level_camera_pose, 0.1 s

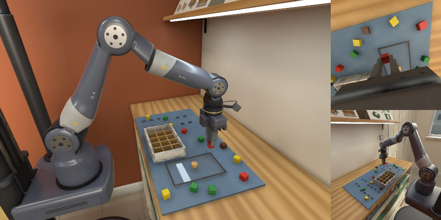R 155 412 588, 0 100 0, 31 0 -95, 21. Base. Camera 509, -2 42 91, 100 5 0
R539603397500600500531500405021 B500500500

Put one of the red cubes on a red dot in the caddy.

R529603405500600500530499404020
